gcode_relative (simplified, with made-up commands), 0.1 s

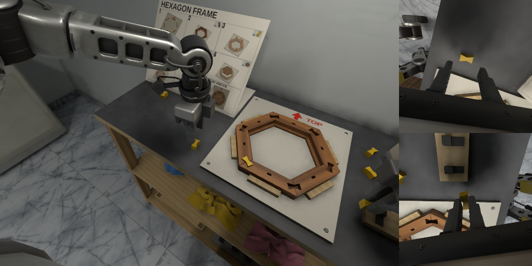R 340 -282 78, 0 0 -100, -100 10 0, 13. L 444 113 70, 0 0 -100, 98 -18 0, 46. Base. Camera 116 19 444, 65 16 -75, 25 -97 0

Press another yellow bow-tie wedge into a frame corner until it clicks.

T1 G91 G1 X4.0 Y22.1 Z-0.1 A0.0 B-0.2 C2.2 S0.5
T2 G91 G1 X0.3 Y-0.5 Z0.1
